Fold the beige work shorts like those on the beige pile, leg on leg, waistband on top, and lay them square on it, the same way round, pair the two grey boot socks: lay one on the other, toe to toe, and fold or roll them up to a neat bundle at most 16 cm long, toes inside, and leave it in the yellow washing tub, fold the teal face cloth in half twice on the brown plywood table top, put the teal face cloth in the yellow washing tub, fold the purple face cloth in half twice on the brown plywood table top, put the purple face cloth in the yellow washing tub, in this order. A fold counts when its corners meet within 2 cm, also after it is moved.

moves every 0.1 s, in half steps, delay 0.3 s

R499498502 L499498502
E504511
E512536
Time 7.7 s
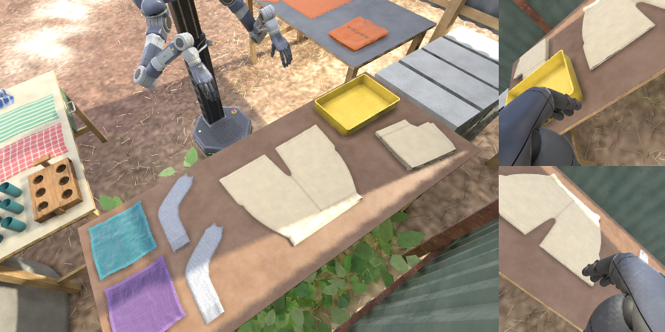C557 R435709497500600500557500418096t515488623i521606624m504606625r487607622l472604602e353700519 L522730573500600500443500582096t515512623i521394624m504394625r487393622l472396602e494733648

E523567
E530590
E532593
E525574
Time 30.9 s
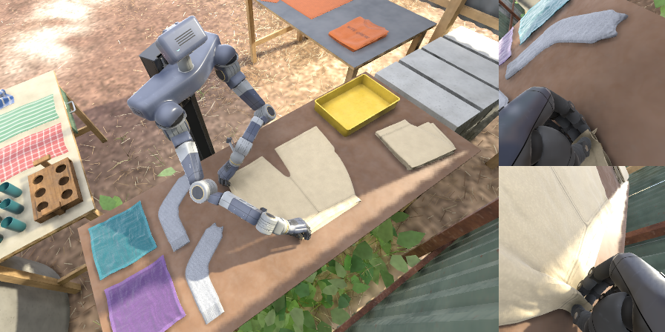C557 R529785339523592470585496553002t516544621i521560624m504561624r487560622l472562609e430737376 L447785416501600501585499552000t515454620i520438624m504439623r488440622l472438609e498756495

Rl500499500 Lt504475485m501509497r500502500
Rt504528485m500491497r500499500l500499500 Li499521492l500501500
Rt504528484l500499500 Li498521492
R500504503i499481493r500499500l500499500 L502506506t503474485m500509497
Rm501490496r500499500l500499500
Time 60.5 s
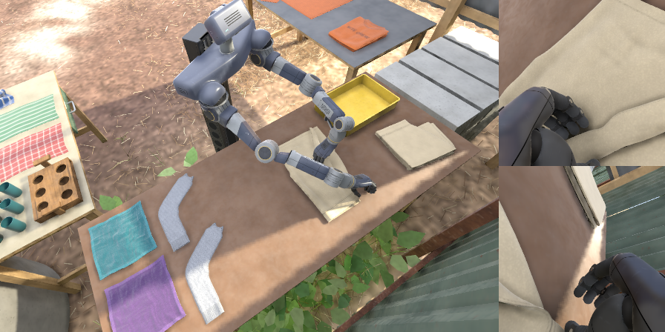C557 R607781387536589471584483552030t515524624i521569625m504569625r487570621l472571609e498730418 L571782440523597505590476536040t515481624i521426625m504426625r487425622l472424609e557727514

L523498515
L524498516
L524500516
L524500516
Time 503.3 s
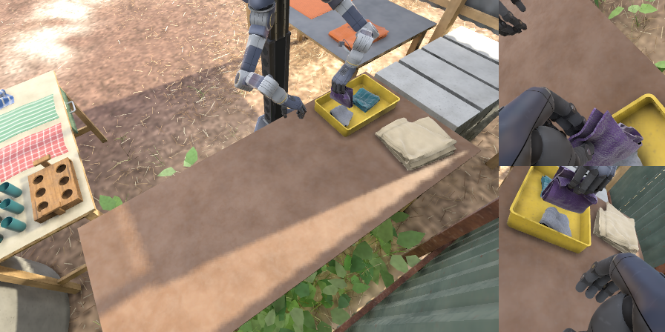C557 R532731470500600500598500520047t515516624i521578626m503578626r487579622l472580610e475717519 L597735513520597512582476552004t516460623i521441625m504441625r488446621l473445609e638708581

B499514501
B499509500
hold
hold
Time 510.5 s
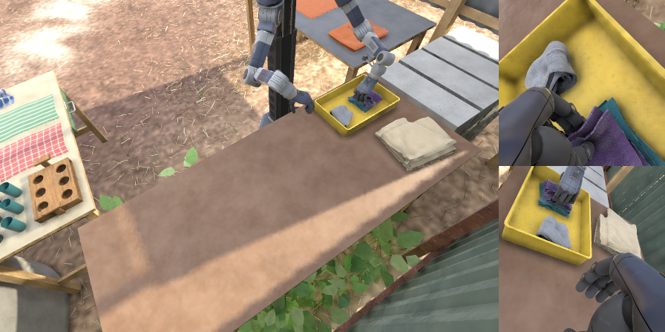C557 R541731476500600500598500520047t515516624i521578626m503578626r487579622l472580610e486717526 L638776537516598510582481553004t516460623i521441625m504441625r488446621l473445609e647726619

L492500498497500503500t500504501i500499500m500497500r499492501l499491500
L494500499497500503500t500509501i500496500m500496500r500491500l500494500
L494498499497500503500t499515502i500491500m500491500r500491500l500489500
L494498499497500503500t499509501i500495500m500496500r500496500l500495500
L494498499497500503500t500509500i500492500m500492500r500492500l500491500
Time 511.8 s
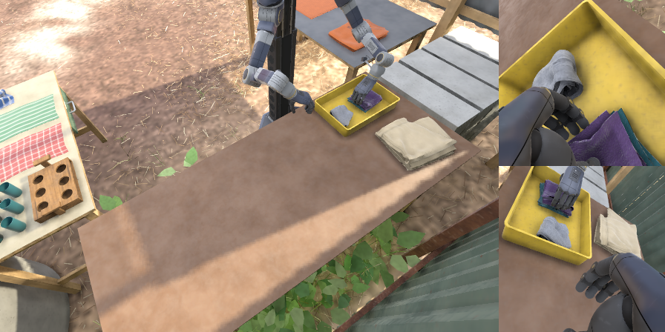C557 R541731476500600500598500520047t515516624i521578626m503578626r487579622l472580610e486717526 L635776534510599506583489554038t515480624i521426625m504426625r488426622l472424610e645727619

L492498498497500503500
hold
L498496500
L498492500
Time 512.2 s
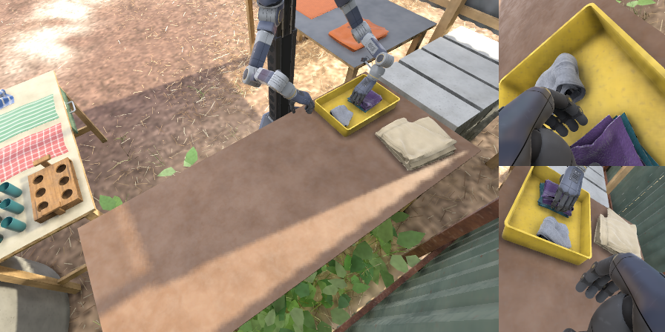C557 R541731476500600500598500520047t515516624i521578626m503578626r487579622l472580610e486717526 L633776534507600505584492554050t515486624i521421625m504421625r487420622l472418610e645727618

L498486502
L498478502
L500472502
L498466502
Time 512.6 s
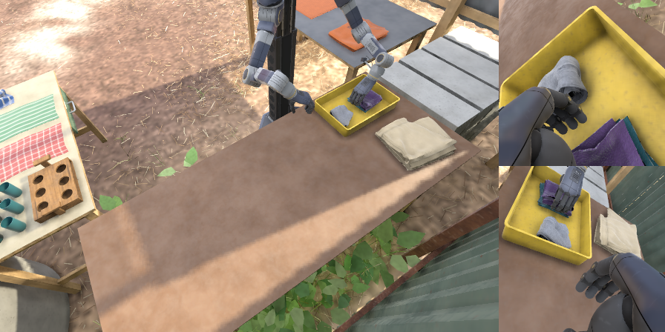C557 R541731476500600500598500520047t515516624i521578626m503578626r487579622l472580610e486717526 L632775533506600504584493554056t514489624i521418625m504418625r487417622l472415610e645727618

L498460502
L498458500
L498458500
L498464502
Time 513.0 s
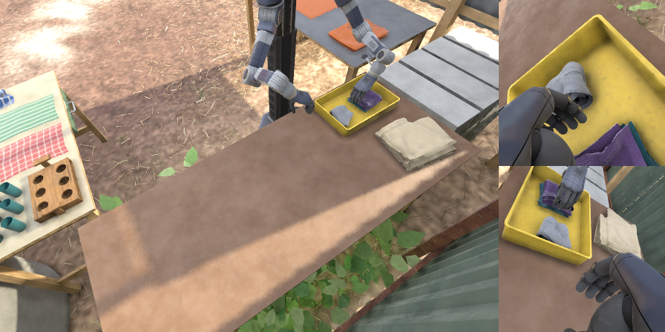C557 R541731476500600500598500520047t515516624i521578626m503578626r487579622l472580610e486717526 L632768533506600504584493554056t514489624i521418625m504418625r487417622l472415610e647726617

L498470502
L500478502
L500486502
hold
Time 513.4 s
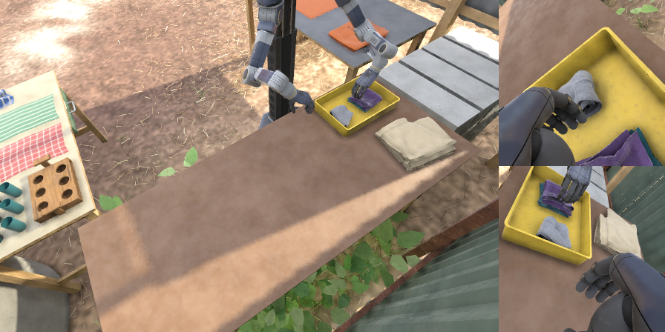C557 R541731476500600500598500520047t515516624i521578626m503578626r487579622l472580610e486717526 L632760532506600504584493554056t514489624i521418625m504418625r487417622l472415610e648724616

L500498502
hold
hold
L501498504
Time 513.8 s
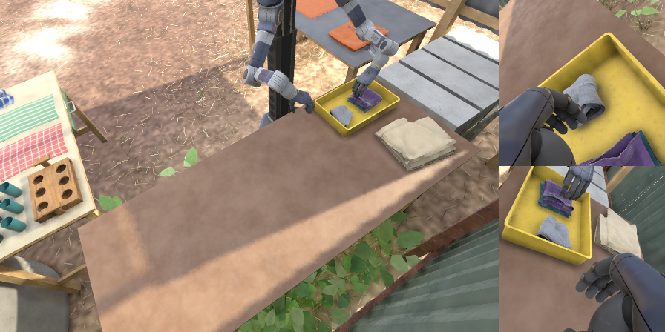C557 R541731476500600500598500520047t515516624i521578626m503578626r487579622l472580610e486717526 L631758532506600504584493554056t514489624i521418625m504418625r487417622l472415610e649724615

L502498509500498498500
L501500515503498497500
L502502519504496493500e506498510
L502502525506494491500
L503502530509494490500
L503506531509492490500
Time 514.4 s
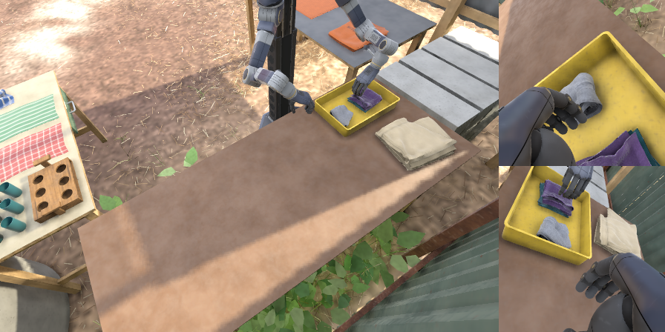C557 R541731476500600500598500520047t515516624i521578626m503578626r487579622l472580610e486717526 L632758535509599506582489556056t514489624i521418625m504418625r487417622l472415610e649724617

L502508529509490488500
L502508527511492488500
L502508525511492488500
L503512523509492488500
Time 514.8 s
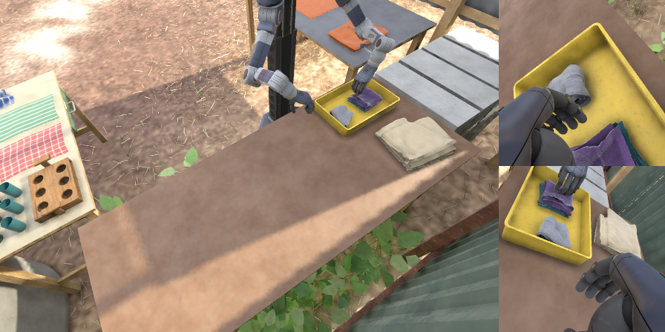C557 R541731476500600500598500520047t515516624i521578626m503578626r487579622l472580610e486717526 L633759540515598512578481559056t514489624i521418625m504418625r487417622l472415610e649725620

L501512521507494489500
L502514519506494491500
L502518517506496493500
L501520515505496495500
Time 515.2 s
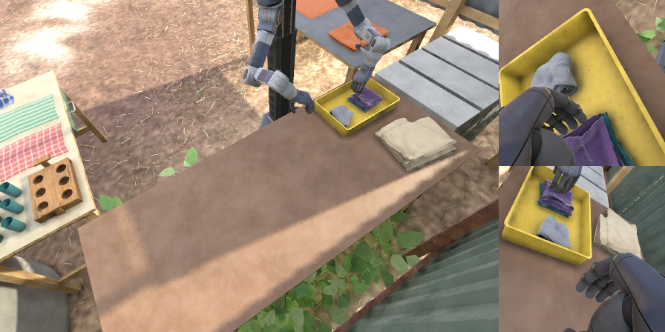C557 R541731476500600500598500520047t515516624i521578626m503578626r487579622l472580610e486717526 L634761546524595521572468562056t514489624i521418625m504418625r487417622l472415610e648726622

L501522513506496493500
L500520508503496495500
L499520506503496497500
L500518502
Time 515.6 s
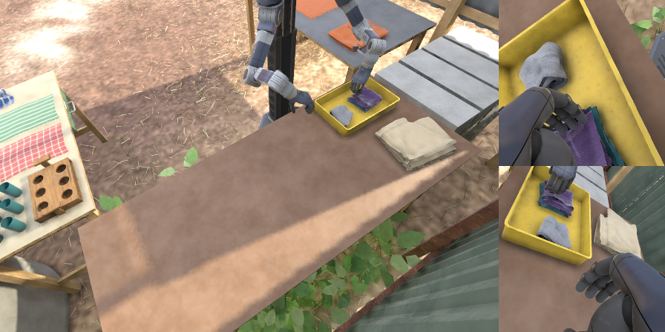C557 R541731476500600500598500520047t515516624i521578626m503578626r487579622l472580610e486717526 L634766549528592526568462563056t514489624i521418625m504418625r487417622l472415610e646727623

L500516500500500498500
L500516500
L498516500
L495514495
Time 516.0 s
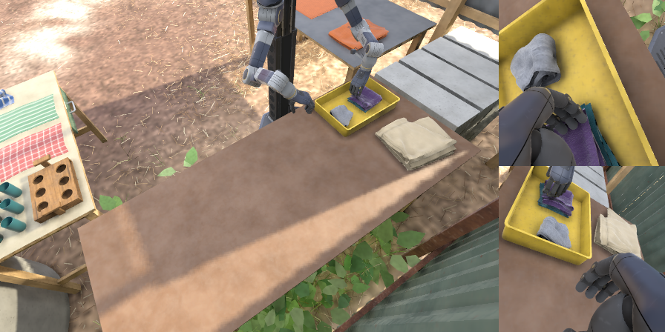C557 R541731476500600500598500520047t515516624i521578626m503578626r487579622l472580610e486717526 L634769549529592528566460564056t514489624i521418625m504418625r487417622l472415610e645728624

L495512495
L497510495
L497510495
L498508498
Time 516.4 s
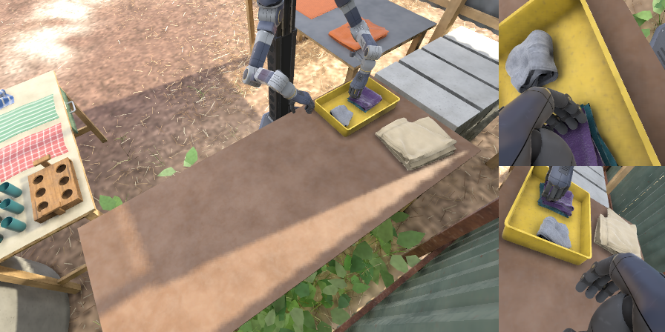C557 R541731476500600500598500520047t515516624i521578626m503578626r487579622l472580610e486717526 L634773548530591528566459563056t514489624i521418625m504418625r487417622l472415610e644729623

L498506500
L500504500
L500504502
L500502502
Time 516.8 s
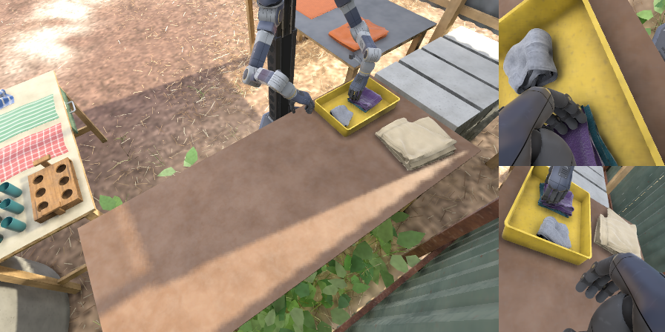C557 R541731476500600500598500520047t515516624i521578626m503578626r487579622l472580610e486717526 L633775547530591528566459563056t514489624i521418625m504418625r487417622l472415610e644729623

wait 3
L500502502
hold
L500502502r500499500
Lm500499501
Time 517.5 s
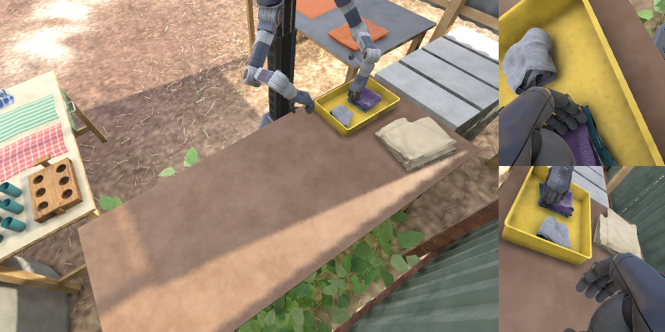C557 R541731476500600500598500520047t515516624i521578626m503578626r487579622l472580610e486717526 L633776547530591528566459563056t514489624i521418625m504418625r488417622l472415610e644729622

L502502502
hold
L500502502
L500502502
hold
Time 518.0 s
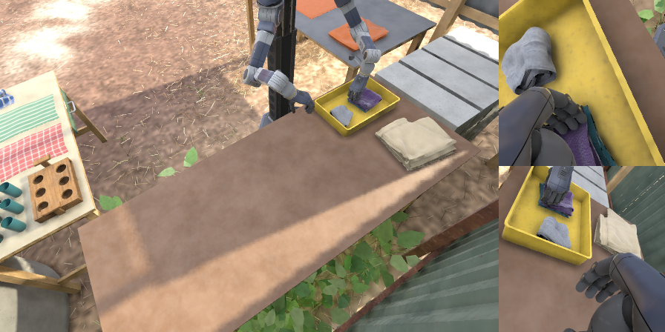C557 R541731476500600500598500520047t515516624i521578626m503578626r487579622l472580610e486717526 L633776547530591528566460563056t515489624i521418625m504418626r488417622l472415610e644729623

Lm499498500
L500502502
hold
L502502502m500498500
hold
L500502502
hold
Lm500497500
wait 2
Lm500497501
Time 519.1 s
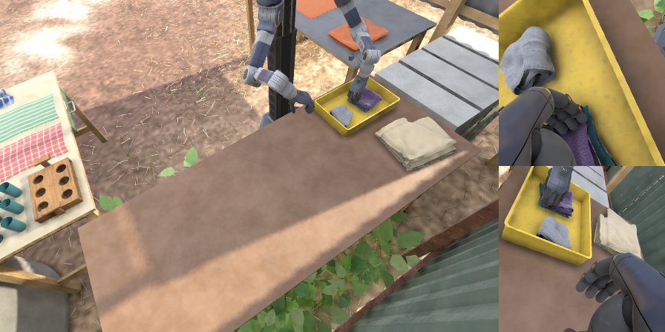C557 R541731476500600500598500520047t515516624i521578626m503578626r487579622l472580610e486717526 L633777547530591527566460563056t515489624i521418625m504418625r487417622l472415610e643729623

hold
hold
hold
hold
Lr499500500
hold
hold
hold
hold
Lr500499500
hold
Lm500496501
hold
hold
hold
hold
Lr501500500
Lm501497501
hold
hold
hold
Lr499500500
Lm500496500
hold
Lm499496500
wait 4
L500500502
hold
L500498502
L502494502
L502492502m500497501
L500490502
L500488502
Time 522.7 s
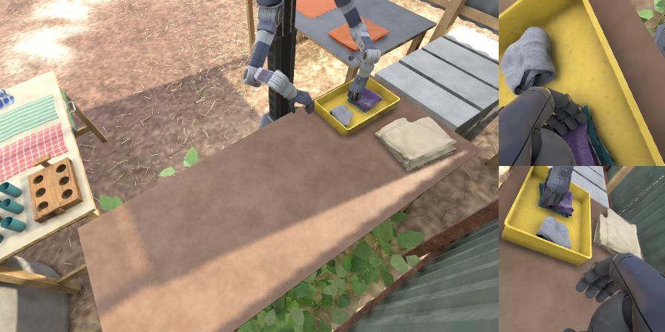C557 R541731476500600500598500520047t515516624i521578626m503578626r487579622l472580610e486717526 L633776547530591528566460563057t515489624i521418625m504417625r487417621l472415610e644729623

L500486502m501499500
L500484502m501500500
L500484502m500502499
L500484502497498503500
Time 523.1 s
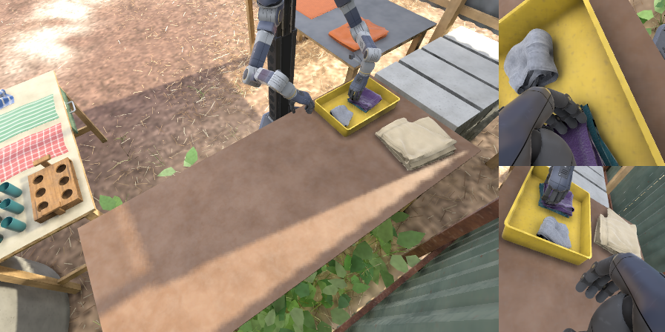C557 R541731476500600500598500520047t515516624i521578626m503578626r487579622l472580610e486717526 L633774547530591528566459563058t515489624i521418625m504415626r487417621l472415610e644729622

L500482502495494505500
L499480504492492506500m500501500
L497480503492492508500
L495478503492494508500
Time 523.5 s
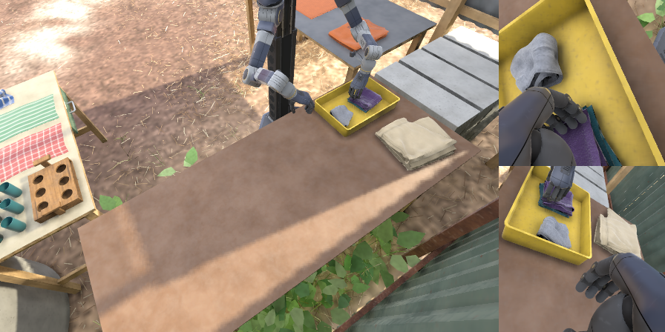C557 R541731476500600500598500520047t515516624i521578626m503578626r487579622l472580610e486717526 L633771547527592526565462565057t515489624i521418625m504417625r487417621l472415610e644729623

L494476501492494508500
L492476500492492508500
L491474502492492506500
L491472502492492506500
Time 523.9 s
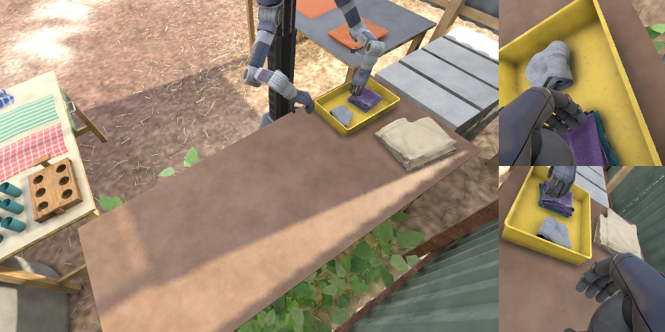C557 R541731476500600500598500520047t515516624i521578626m503578626r487579622l472580610e486717526 L632766546520595522564470571056t515489624i521418625m504418625r487417621l472415610e643730625

L489474502492492508500
L489478502492494506500
L494480501495496505500
L496486501497496503500
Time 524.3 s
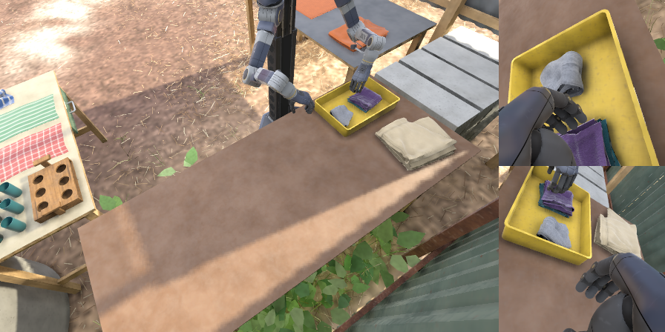C557 R541731476500600500598500520047t515516624i521578626m503578626r487579622l472580610e486717526 L630761546515597518561477576056t515489624i521418625m504418625r487417621l472415610e641731627

L498490502498498502500
hold
L500498502
hold
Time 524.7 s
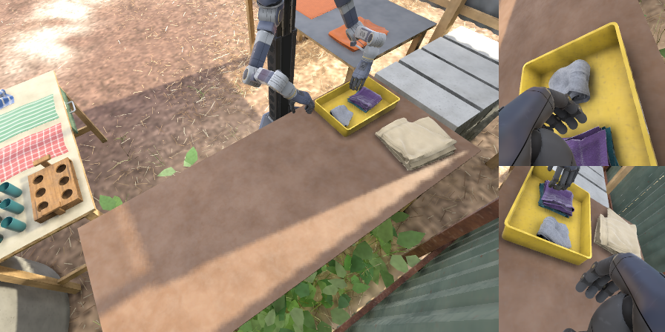C557 R541731476500600500598500520047t515516624i521578626m503578626r487579622l472580610e486717526 L628757546511598514559482579056t515489624i521418625m504418625r487417621l472415610e640732628

hold
R501502504500500498500
R505508505499498496500
R510514510500498492500
R513522513501498488500
R517530516500496484500
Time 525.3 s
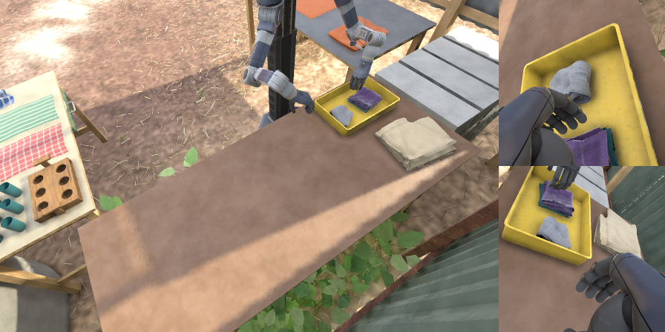C557 R541731476501600500598499520047t515516624i521578626m503578626r487579622l472580610e486717526 L628757546511598514559482578056t515489624i521418625m504418625r487417621l472415610e640732628

R520534519498496481500
R522536519499496479500
R522536519501494480500
R522538519501494480500
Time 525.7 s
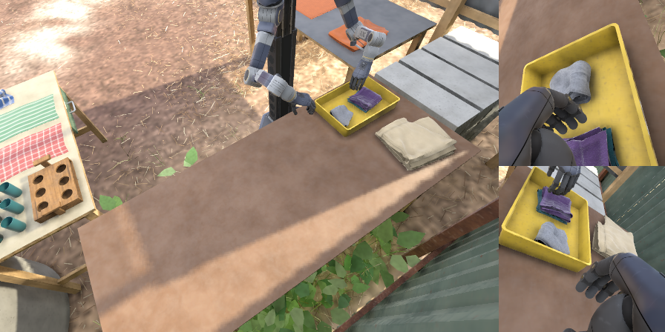C557 R545736478510600500597490522047t515516624i521578626m503578626r487579622l472580610e487722531 L628757546511598514559482578056t515489624i521418625m504418625r487417621l472415610e640732628

R522538519501494480500
R522538519500494482500
R523536518498496481500
R522538519499496479500
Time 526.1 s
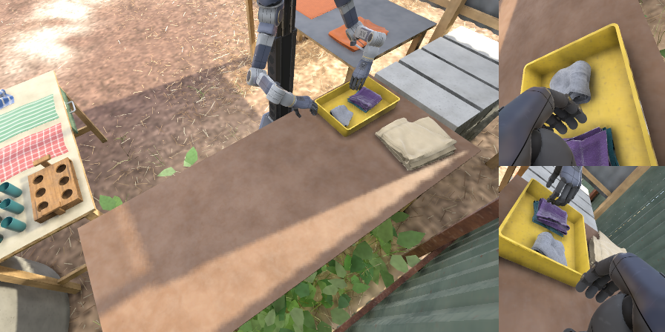C557 R551745483527596501593474526047t515516624i521578626m503578626r487579622l472580610e491729540 L628757546511598514559482578056t515489624i521418625m504418625r487417621l472415610e640732628

R522538519501496480500
R522538519501494480500
R520538519501494480500
R521538517501496480500
